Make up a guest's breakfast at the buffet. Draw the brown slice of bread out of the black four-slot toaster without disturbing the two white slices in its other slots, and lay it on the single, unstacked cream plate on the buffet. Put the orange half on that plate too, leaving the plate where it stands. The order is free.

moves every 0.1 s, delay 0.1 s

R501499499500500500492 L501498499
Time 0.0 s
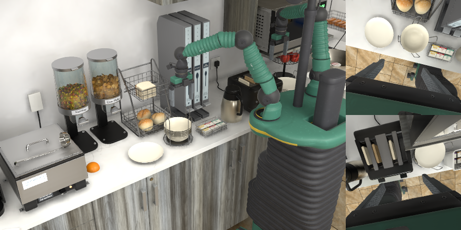C531 R649760863500600500581500558110e677672792 L498769744500600500581500558110e571678725

R496502496 L505498494
R488507490501500501482 L511499486
R478512484 L517498478
R470516481502501502486 L521498472
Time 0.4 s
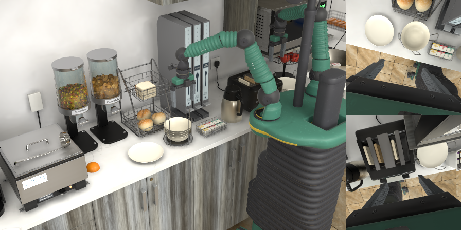C531 R646761861500600500581500558089e677672792 L500769741500600500581500558110e573677724

R466520487503501502500 L522498470
R464522498503501502486 L522499471
R464524509502500502500 L519499475
R465524517502500503487 L516498480
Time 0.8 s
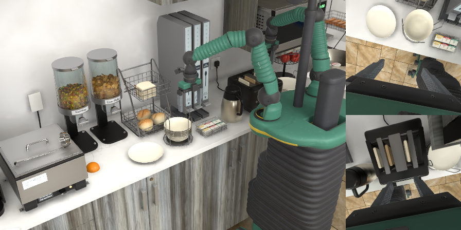C531 R630771857498600504582499557061e673673793 L509769728500600500581500558110e581673720

R466524521503500503500 L511498487
R467524522503501502493
R471520518503501502500
R478515514
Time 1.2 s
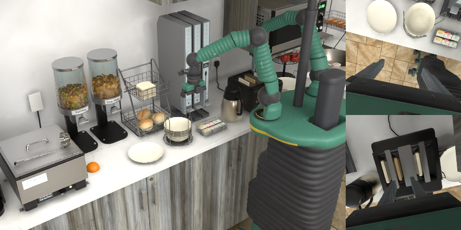C531 R616782866496600507582500557042e664679805 L512769723500600500581500558110e585672718

R487508509502500502500
R496503504
hold
hold
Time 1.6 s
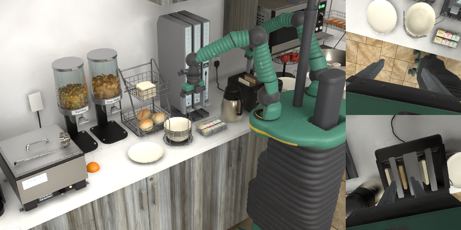C531 R610786869494599509583500556042e660683809 L512769723500600500581500558110e585672718

L502498499
hold
hold
R502497500 L503497499
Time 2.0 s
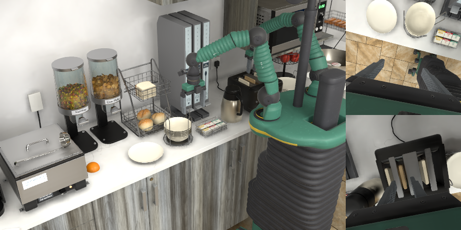C531 R611785869494599509583500556042e660683809 L512769723500600500581500558110e585672718

hold
hold
hold
hold
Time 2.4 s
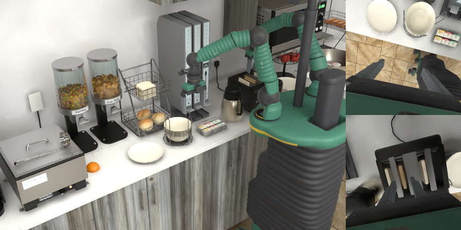C531 R611785869494599509583500556042e661683809 L513769723500600500581500558110e585672718

R500508501500500500494
R499516501500500500490
R499521501
R500522501
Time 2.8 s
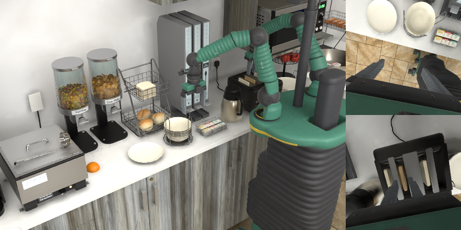C531 R610790870494599509583500556032e659684811 L513769723500600500581500558110e585672718

R501519501
R501515500
R502511499
R502508499
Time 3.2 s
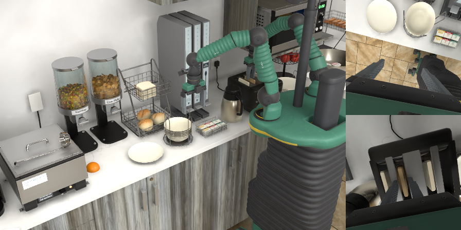C531 R610798870494599509583500556032e657687814 L512769723500600500581500558110e585672718

hold
R501500500
hold
R501498500500500500468
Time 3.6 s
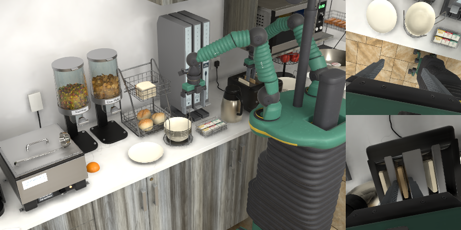C531 R610800870494599509583500556032e657688814 L513769723500600500581500558110e585672718

hold
hold
R502499500
hold
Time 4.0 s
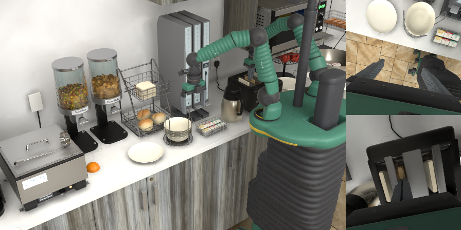C531 R610800870494599509583500556002e656688814 L513769723500600500581500558110e585672718

hold
R501493499
R501481499
R501469499
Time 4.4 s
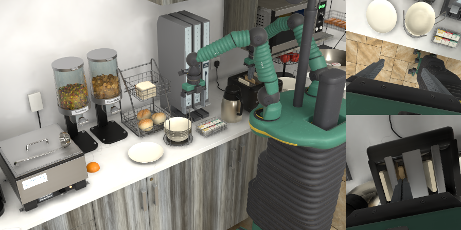C531 R610798870494599509583500556001e657688814 L512769723500600500581500558110e585672718

R502459500
R502455497
R502455493499502501500
R504462484499506503500
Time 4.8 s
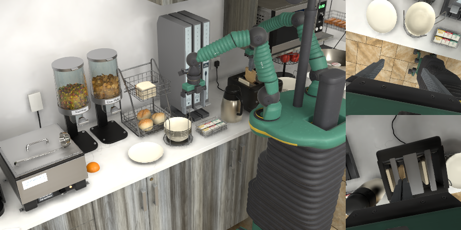C531 R610781869494599509583500556001e660683809 L513769723500600500581500558110e585672718

R505473474498512505500
R506482465497516506500
R506486461497518507500
R506487460497518508500
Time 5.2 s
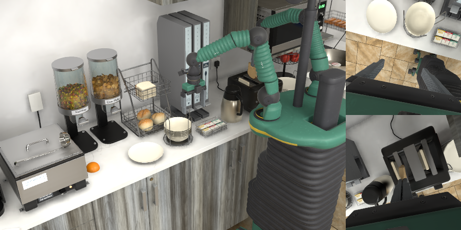C531 R611771858488599508591508540001e667676798 L513769723500600500581500558110e585672718

R507487460497518508500
R507487460497517507500
R507487460497517507500
R506488464497516506500
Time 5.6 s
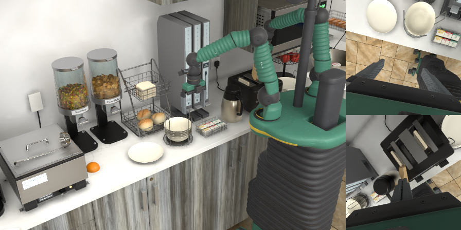C531 R613766841479597510597519515001e676671783 L513769723500600500581500558110e585672718

R505491472497512505500
R503494483497508503500
R502497493
hold
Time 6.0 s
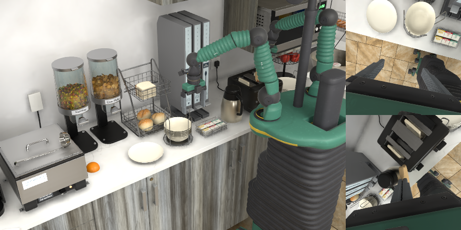C531 R614763831475596511597525500001e683669772 L513769722500600500581500558110e585672718

hold
hold
hold
B500502500
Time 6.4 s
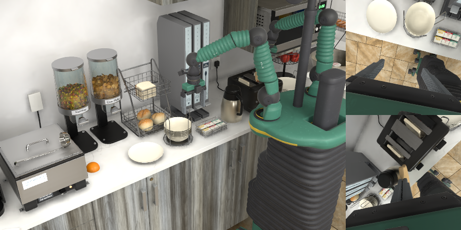C531 R614763831475596510597525499001e683669772 L512769723500600500581500558110e585672718

B499508500
B497516500
B496523500
R496497494501500500500 B495530500
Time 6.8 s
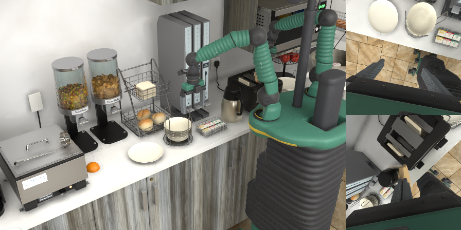C531 R612763829474596510597526499001e681669769 L511768721500600499581501558110e583672715

B494537500
B493543500
R498499497 B492548500
B491553501
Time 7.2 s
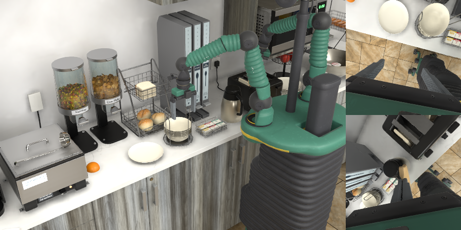C531 R599763816474596511597526499001e670669758 L497769707500600500581500558110e571672704

B490557501
R500498498 B490561500
B489565500
B489567500
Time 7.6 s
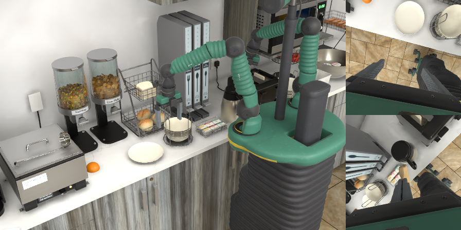C531 R580763797474596510597526499001e652669740 L479769689500600500581500559110e554672686

B489569500
B488570501
B488570501
B489569500
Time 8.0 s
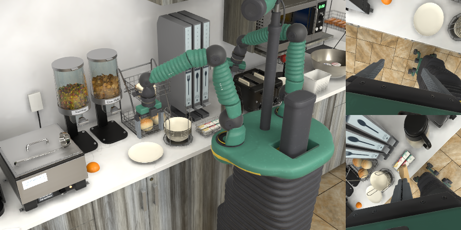C531 R558763775474596511597526499001e630669718 L457769666500600500581500559110e532672664

B489568500
B489565500
B489562500
B490559501
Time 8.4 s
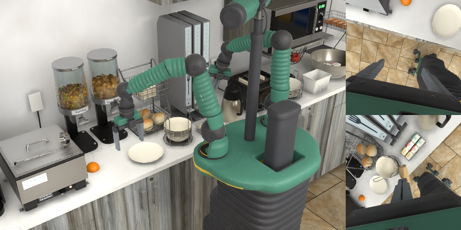C531 R536763753475596511597525499001e609669697 L435769645500600500581500559110e511672642

B491554501
B492549500
B493543500
B494537500
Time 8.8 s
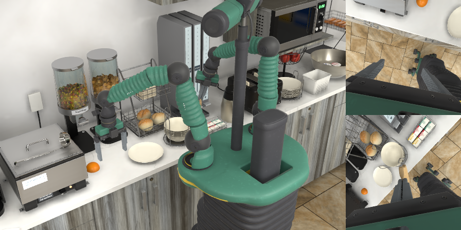C531 R520763736475596511597526499001e591669679 L419769627500600500581500559110e494672625

B495531500
B496525500
B497517500
B498509500
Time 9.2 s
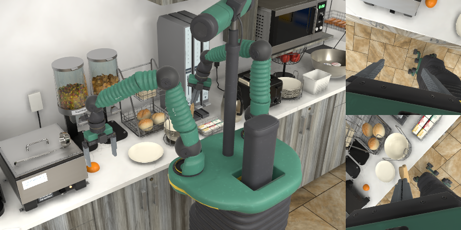C531 R511763727475596511597525499001e581669669 L410769618500600500581500559110e484672615

hold
hold
hold
hold
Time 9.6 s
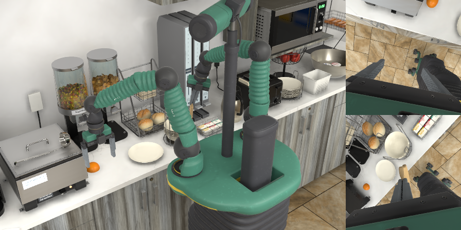C531 R510763727474596511597526499001e580669667 L409769618500600500581500559110e483672613

hold
hold
hold
hold
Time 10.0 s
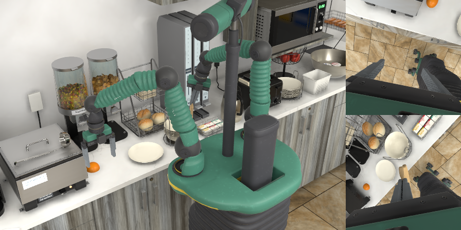C531 R510763726475596511597526499001e580669668 L409769618500600500581500559110e482672613

hold
R495505499500501503500 L501504513500497501500
R485513497500501506500 L498512525501494502497
R477519495501501508500 L496520537502492503500
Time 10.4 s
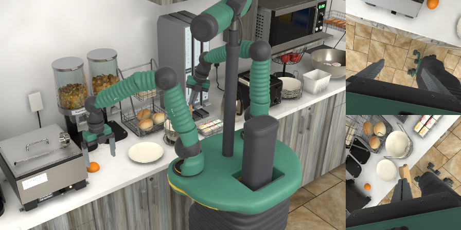C531 R508765726472595511596528499001e579669668 L409771621500600500579500561110e481672613

R472522494501501510500 L493524545502490503496
R468524493501501512500 L493526548502489503500
R467525494500502512500 L493526548502489504500
R468526494500502513500 L493526548503489504500
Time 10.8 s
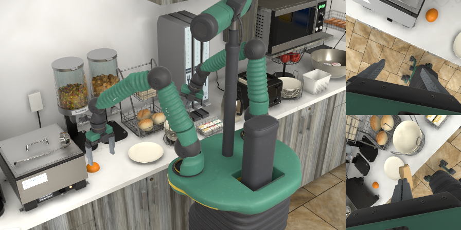C531 R495775724459591512591541497001e575670673 L406782639496600502569502572106e476674618

R469525496501502513500 L494524546503489504496
R477520499502502510500 L495519537502491503500
R484515500501501507500 L497514528502494503500
R487513500501501506500e501510539 L497511522502495503500
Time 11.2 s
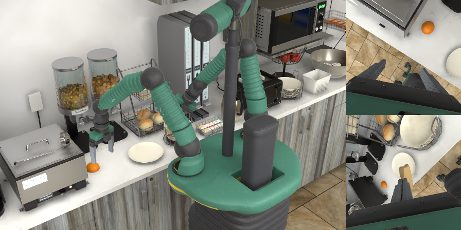C531 R483785723447584515584554496001e567672683 L403792657491600503558502581102e469679627

R488513499500501505500e512517558 L498510520502495502500
R486513502500501506500e521531578 L495513526501494502500
R478514506500501510500e518547585 L491519534501492503500
R472518509501501513500 L487524540502490504497
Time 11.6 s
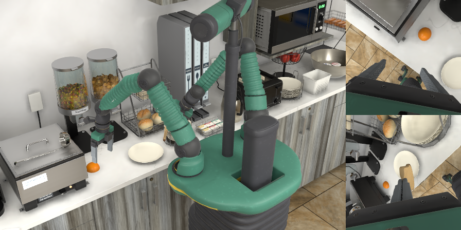C531 R477792723441580516580560495001e570680705 L401798667488599504551502586102e465682633

R470523509501502513500 L484526541503489504500
R470526508501502513500 L480528540503489504500
R471528508501502513500 L477528539503489504500
R472528508501502512500 L475528538502489504497
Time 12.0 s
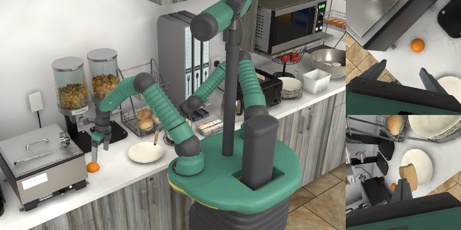C531 R464803728429568518568573494001e572706733 L394810685483598505536502593099e459693646

R474527507501501512500 L473528537502489504500
R477525506501501510500 L474526534503490504500
R483521505500501508500 L480520527503492504500
R488514502500501506500 L487513518502495503500
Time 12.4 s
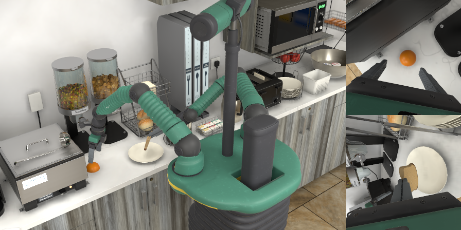C531 R453814732420556521556582493001e570733744 L383822700478598504521501598096e453710659

hold
R500501497 L499499501501499501500
hold
hold
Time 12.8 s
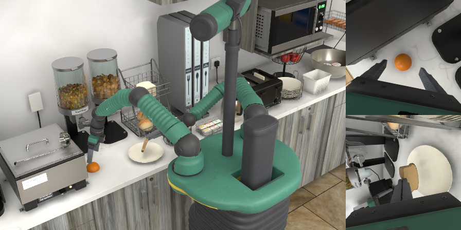C531 R451817732418553522553585493001e569741745 L381825704476597504518500598096e451717662

hold
hold
hold
hold
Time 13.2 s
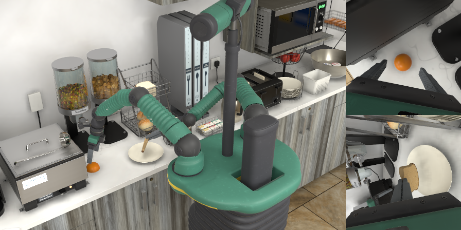C531 R451817732418553521553584493001e569741745 L381825704476597504518500598096e451717662

R502506499 L500504499
R504513500 L499510499
R506519501 L498515500
R509521500 L497516501
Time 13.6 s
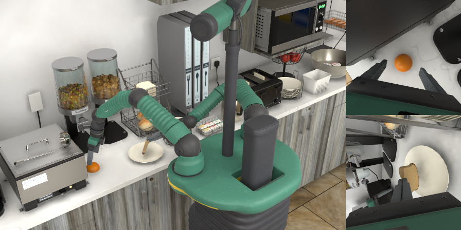C531 R451821732418553521553584493001e569744745 L380828704476597504518500598096e451719662

R514518498 L497518500
R517514498 L497519500
R518512498e517517501 L499517500
R517513498e516519500 L500514500
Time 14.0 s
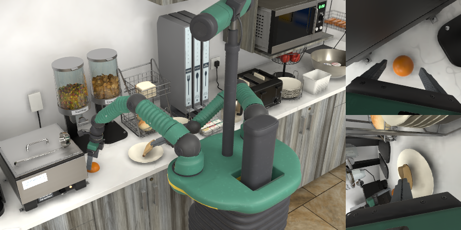C531 R457829732418553521553584493001e573751746 L378837704477597504518500598096e448726663

R514513498e514515500 L501511500
R512513498e508512499 L501510499
R509511499 L501507499
R506507499 L501506499
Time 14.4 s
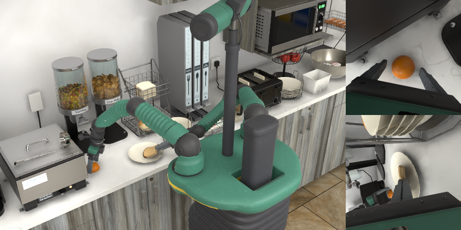C531 R462835731418553521553584493001e579758745 L378842704476597504518500598096e447730664

R504503499
R502500499
hold
R501498499501500500521 L501498499500500500467
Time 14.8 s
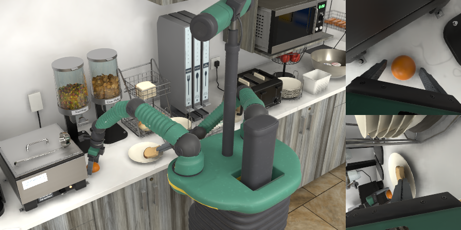C531 R463836731418553521553585493001e580760745 L378843704476597504518500598096e447732664

hold
hold
hold
hold
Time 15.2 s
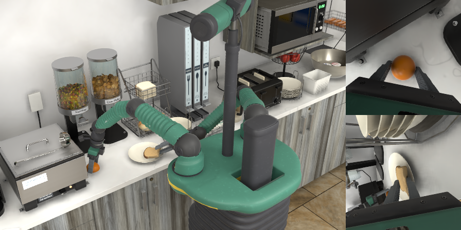C531 R463836731418553522553585493022e580760745 L378843704476597504518500598070e447732664

Le496502496
Le492502493
L501498499500500500492e492501491
R502498499 L501496499e492500491
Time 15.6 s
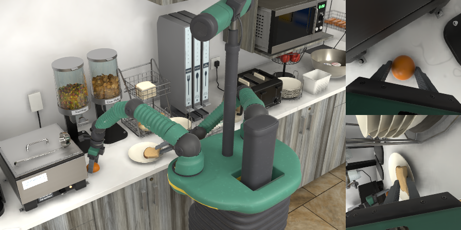C531 R463836731418553522553585493022e580760745 L378843704476597504518500598068e446731663

R510496498 L501488499e496494492
R520491498 L502477500
R531483497 L510469505500500501504
R540475495 L520467510
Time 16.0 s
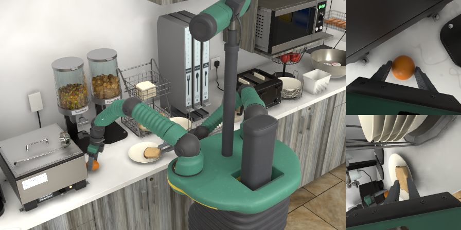C531 R469834731418553522553584493022e584758745 L378838705476597504518500598067e444728659

R544471495 L533477516500499502500
R543470495 L541489522501499503500
R535475496 L545497525500499503500
R525482497 L545498525500498503500
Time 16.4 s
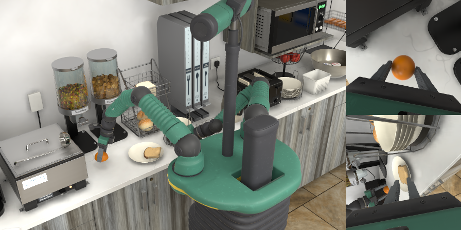C531 R486823728418553522553585493022e600748744 L392831712473596505517500599068e453717664

R513490498 L545498525500498503500
L544498524500499503500
R500498499 L544499524500499503500
L544498524501499503500
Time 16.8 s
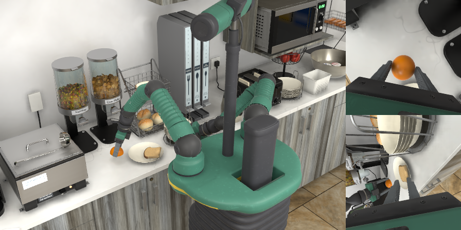C531 R491820728418553522553585493022e607742742 L411831722468595504515500599068e468714672

L544498524501499503500
L543497523500499503500
L536498518500499503500
L525498513
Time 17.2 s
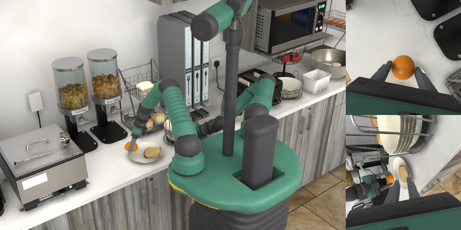C531 R491819728418553522553585493022e607742742 L430830732464593505513500599068e483714678

L513499506
hold
hold
hold
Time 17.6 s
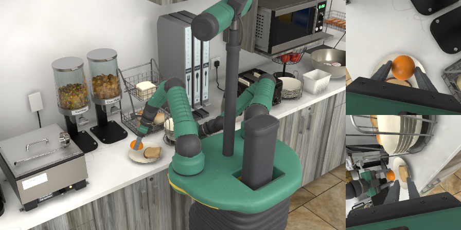C531 R491819728418553522553585493022e607742742 L435830735463593505513500599068e489715680

hold
hold
L500498498500500501500
R500498498 L499498498
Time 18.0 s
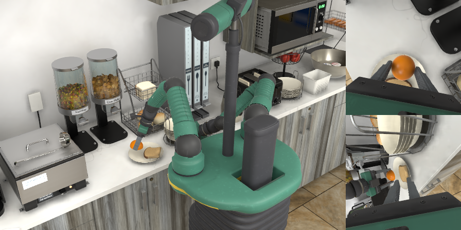C531 R491819728418553522553585493022e607742742 L435830735463593505513500599068e489715680

hold
hold
hold
L501509498
L502519498
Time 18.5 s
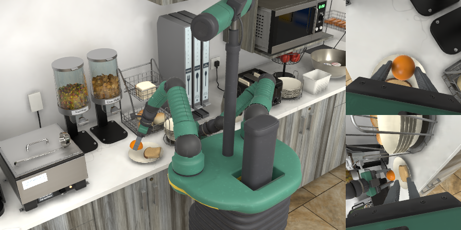C531 R491819728418553522553585493022e607742742 L435830735463593505513500599068e489715680

L502520499
L501516500e493513504
L500511499e493509502
L499505498501500500518
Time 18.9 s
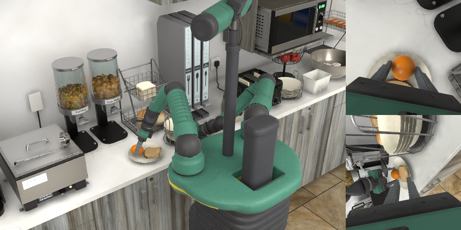C531 R491819728418553522553585493022e607742742 L435839735463593504513501599068e489721682

L500501498
hold
L500499498
L500497498
